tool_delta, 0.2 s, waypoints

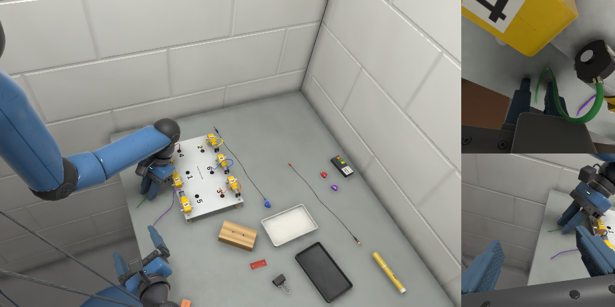R -166 863 366, -44 31 84, 76 -37 53, 94. L -174 967 579, -26 91 -33, 79 0 -61, 22. Base. Camera 983, 6 79 61, 100 -8 0

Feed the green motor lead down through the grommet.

R500500500 L500500500500500500478 B500500500
